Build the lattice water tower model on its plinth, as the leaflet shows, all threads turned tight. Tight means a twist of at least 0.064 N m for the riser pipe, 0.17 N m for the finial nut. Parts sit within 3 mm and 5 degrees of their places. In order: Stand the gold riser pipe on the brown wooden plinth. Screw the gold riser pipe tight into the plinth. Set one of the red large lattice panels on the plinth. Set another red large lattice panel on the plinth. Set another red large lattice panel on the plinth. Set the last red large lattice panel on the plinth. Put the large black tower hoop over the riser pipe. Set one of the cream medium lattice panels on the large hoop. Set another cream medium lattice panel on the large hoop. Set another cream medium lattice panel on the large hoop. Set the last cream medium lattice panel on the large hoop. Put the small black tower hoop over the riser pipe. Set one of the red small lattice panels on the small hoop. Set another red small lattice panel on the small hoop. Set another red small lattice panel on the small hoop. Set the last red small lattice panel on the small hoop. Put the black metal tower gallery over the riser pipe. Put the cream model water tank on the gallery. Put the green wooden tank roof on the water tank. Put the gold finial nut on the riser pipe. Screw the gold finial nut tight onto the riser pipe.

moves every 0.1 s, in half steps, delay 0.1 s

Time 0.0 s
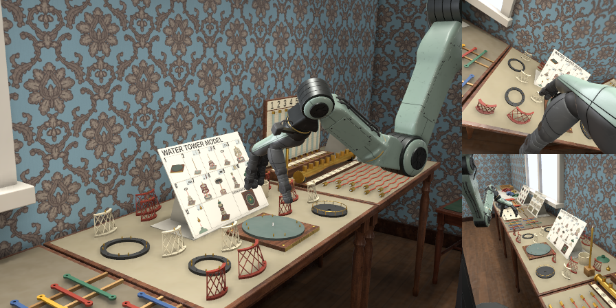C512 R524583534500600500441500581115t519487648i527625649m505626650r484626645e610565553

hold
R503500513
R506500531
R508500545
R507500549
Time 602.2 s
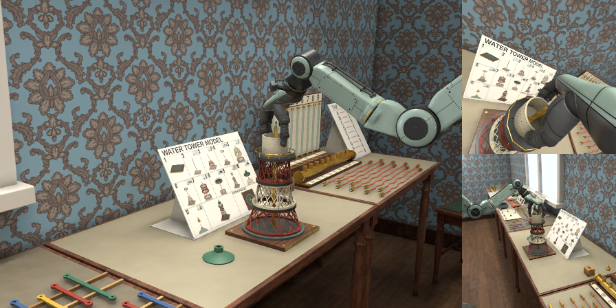C512 R536567619500600502458498591073t519509649i531601650m508602650r487551567e618546549

R498470499
R501464498
R501464498
R500464500t503520499m500490499
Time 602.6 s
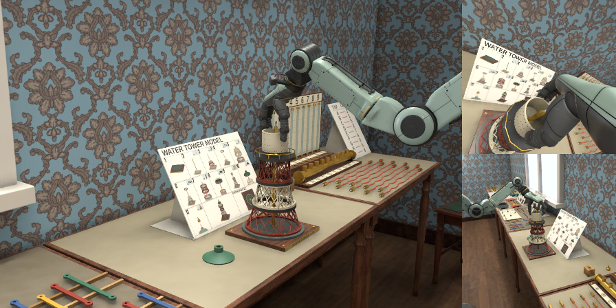C512 R536562619501600502458498591073t519509649i531601650m508602650r487551567e617544550

R500466500
R500466500
R500466500
R500466500
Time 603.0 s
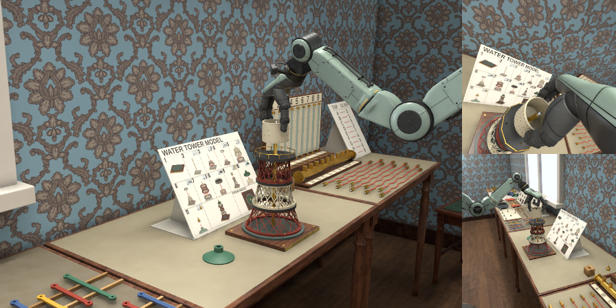C512 R536556619501600502458498591073t520509649i531601650m508601650r487551567e615541551

R500466500
R500466500
R498468499
R500468497
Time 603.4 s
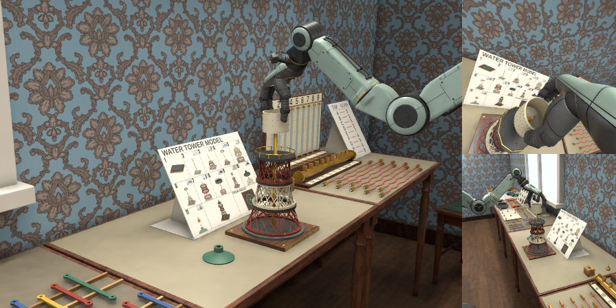C512 R536548619501600502458498591073t521509649i531601650m508601650r487551567e612538553

R500466500
R500470500t500520499
R500484500
R500494500
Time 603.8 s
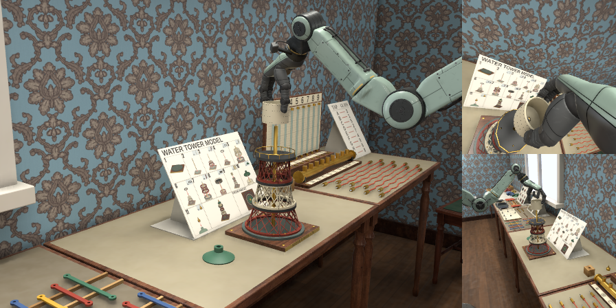C512 R536541619501600502458498591073t521509649i531601650m508601650r487551567e610535554

hold
hold
R504508501
R506518502
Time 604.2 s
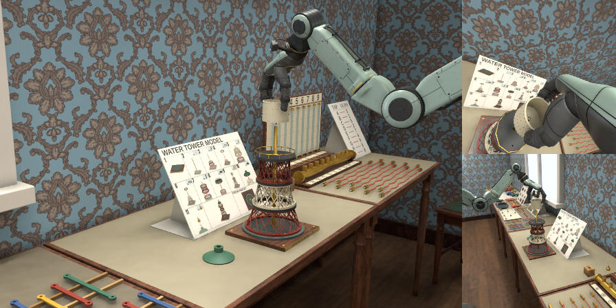C512 R536541619501600502458498591073t520509649i531601650m508601650r487551567e610535554

R504528501
R503534500
R500538500
R500538500
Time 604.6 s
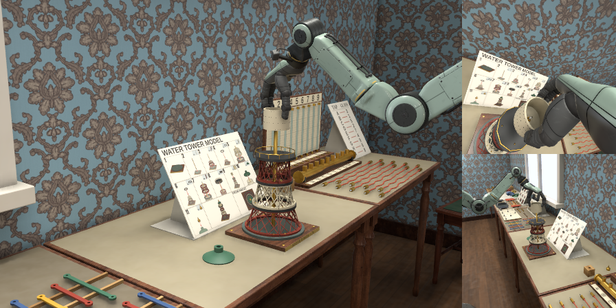C512 R537547619501600502457499590073t520509649i531601650m508602650r487551567e612538553

R501538498
R500536500
R500536500
R501538498
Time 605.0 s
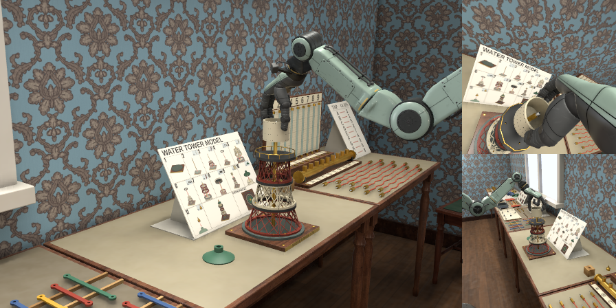C512 R536556619501600502457499591073t520509649i531601650m508601650r487551567e615542552

R501538498t499520499
R500536500
R500534500
R500528500
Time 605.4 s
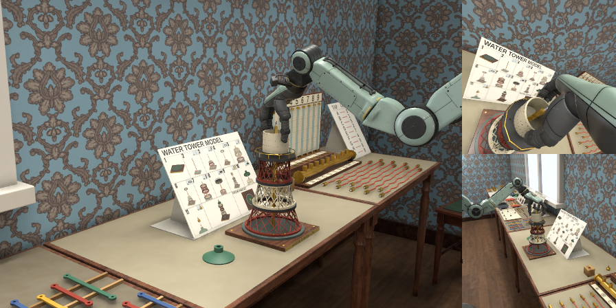C512 R536565619501600502458499591073t519509649i531601650m508602650r487551567e617545550

R501516498
hold
hold
R500508500
R500510500
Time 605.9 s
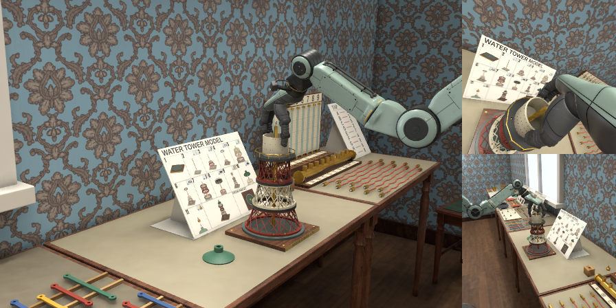C512 R536567619500600502458498591073t519509649i531601650m508602650r487551567e618546549

hold
hold
R503498500t502520499
R503484500
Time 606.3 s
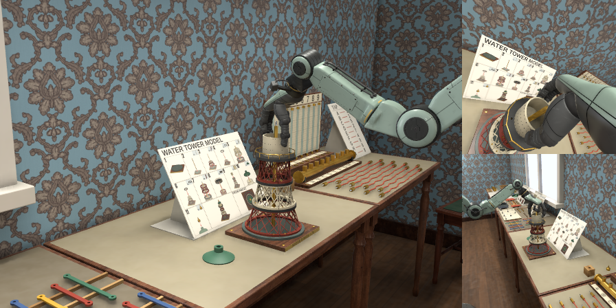C512 R536567619500600502458498591073t519509649i531601650m508602650r487551567e618546549

R500472500
R500464500
R501462498
R500464500
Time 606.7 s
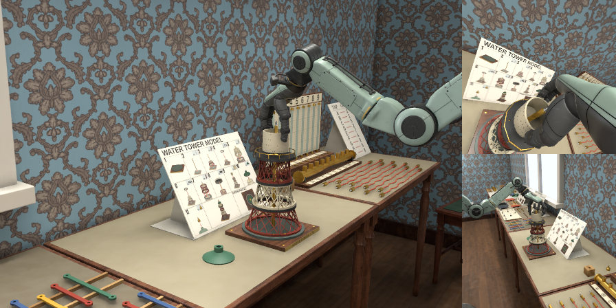C512 R536563619501600502458498591073t519509649i531601650m508602650r487551567e617544550

R500468500
R500468500
R500464500
R501464498
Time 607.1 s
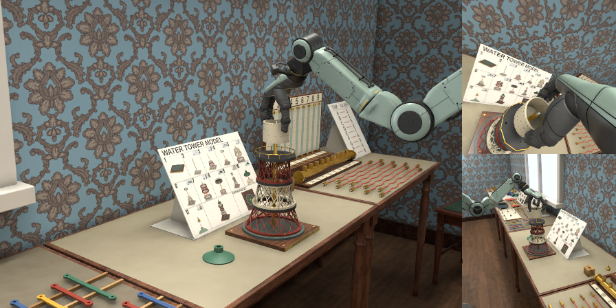C512 R536555619500600502458498591073t519509649i531601650m508602650r487551567e615542551

R501468498
R500468500
R500466500
R500466500
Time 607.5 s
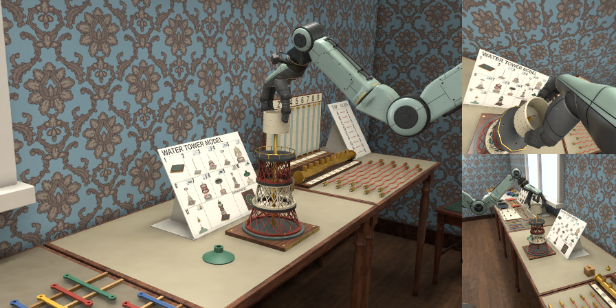C512 R536548619500600502458498591073t520509649i531601650m508602650r487551567e613539553

R500468500
R500472500
R501484498
hold
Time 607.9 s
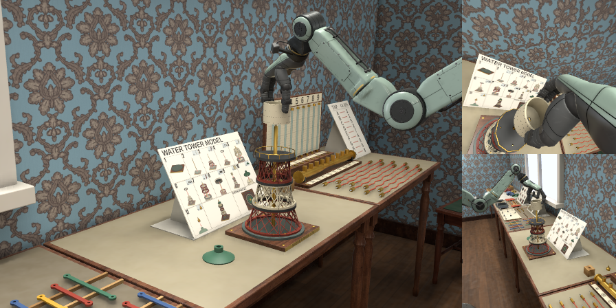C512 R536541619500600502458498591073t520509649i531601650m508602650r487551567e611536554

R500498500
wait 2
R497506500501500498500
R496516502
R496526502
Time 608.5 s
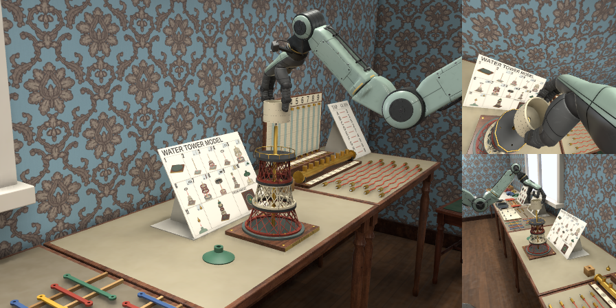C512 R536541619501600502458498591073t520509649i531601650m508602650r487551567e610535554

R499534502
R500538500
R500538500
R500538500
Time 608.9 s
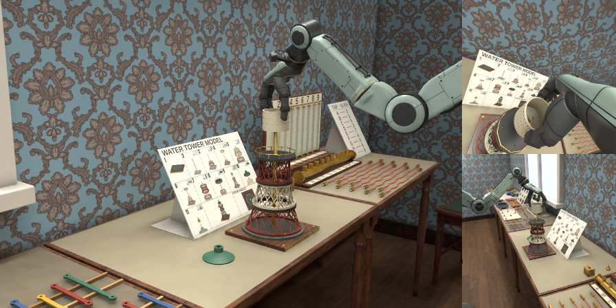C512 R536549619502600502458499591073t520509649i531601650m508601650r487551567e612538553

R500538500
R500538500
R500536500
R500538500
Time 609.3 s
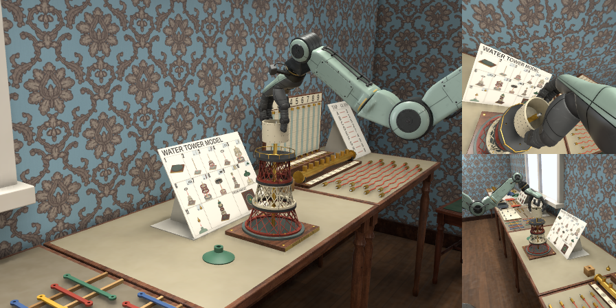C512 R536557619502600502457499591073t519509649i531601650m508601650r487551567e615542551

R500536500
R500534500
R500528500
R500516500
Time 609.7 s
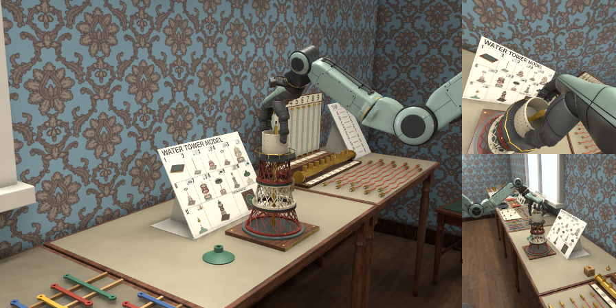C512 R536566619502600502458499591073t520509649i531601650m508601650r487551567e617545550

hold
hold
R500506500
R500508500
hold
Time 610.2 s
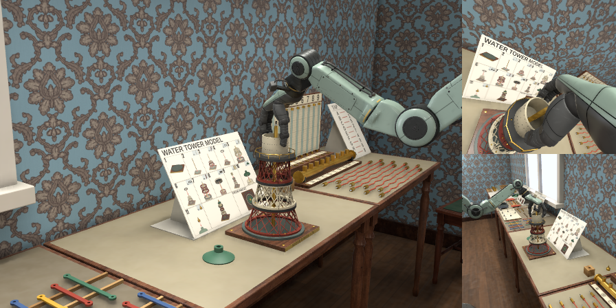C512 R536567619501600503458498591073t519509649i531600650m508601650r487551567e618545549

hold
R500496500
R500482500
R499470502
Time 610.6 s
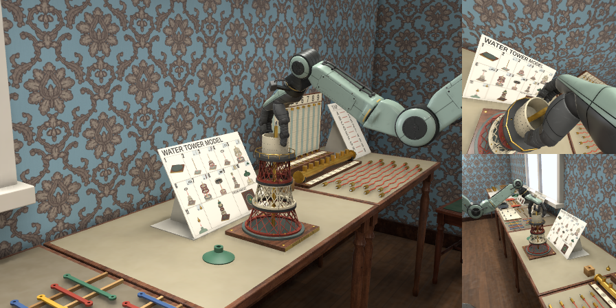C512 R536567619501600502458499591073t519509649i531600650m508601650r487551567e618545549

R500464500
R500462500
R500464500
R500468500
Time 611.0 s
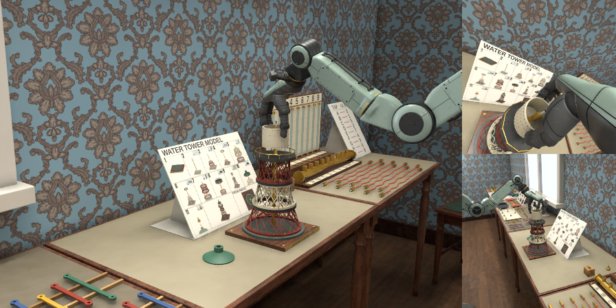C512 R536559619501600503458498591073t519509649i531600650m508601650r487551567e616543551

R500466500
R500466500
R500466500
R500466500
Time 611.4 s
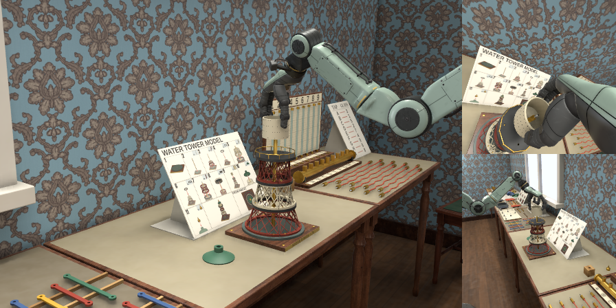C512 R536552619501600502458498591073t519509649i531600650m508601650r487551567e614540552

R500466500
R500468500
R500468500
R500466500
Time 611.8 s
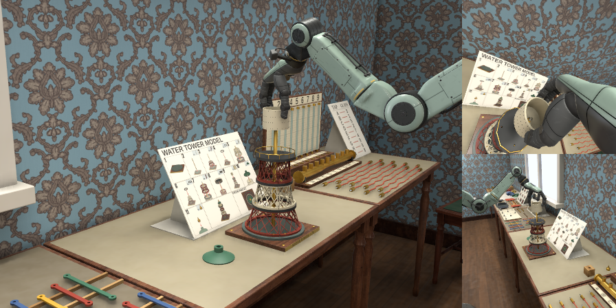C512 R536545619501600502458498591073t519509649i531600650m508601650r487551567e612537553

R500470500
R500482500t502521499
hold
hold
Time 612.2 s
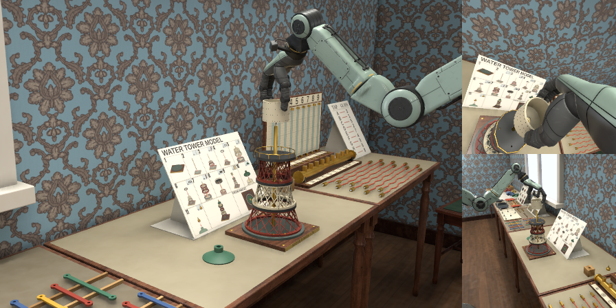C512 R536540619501600503458498591073t520509649i531601650m508601650r487551567e610534554

hold
R503508497
R504520495
R503528497
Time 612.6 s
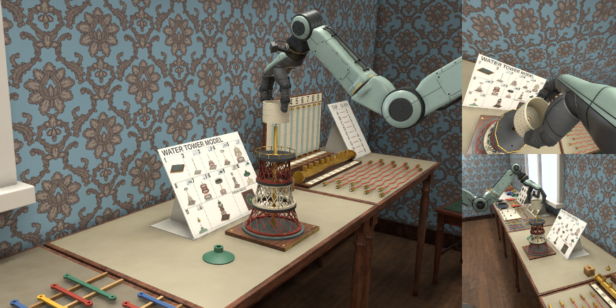C512 R536542619501600502458498591073t520509649i531601650m508601650r487551567e610535554

R501534498
R501538498
R500538500
R500538500
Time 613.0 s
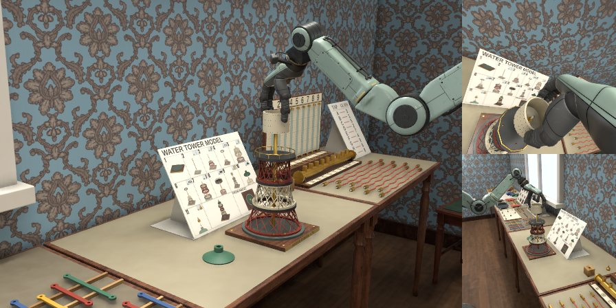C512 R536550619501600503458498591073t520509649i531601650m508601650r487551567e613539552

R501538498
R501538498
R500538500
R500536500
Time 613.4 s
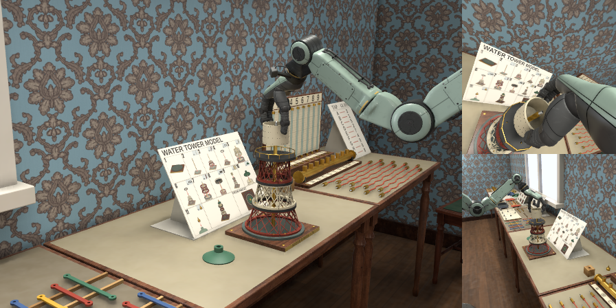C512 R536559619502600502458498591073t520509649i531601650m508601650r487551567e615542551

R501536498
R501534498
R500528500
R500516500
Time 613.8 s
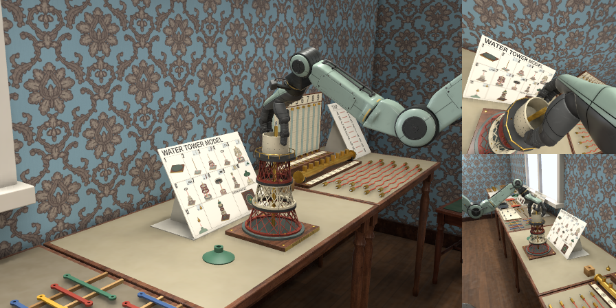C512 R536567619501600502458498591073t520509649i531601650m508601650r487551567e618545549

hold
hold
R500510497t500520499i500491500
R501512498
R501512498498500499500
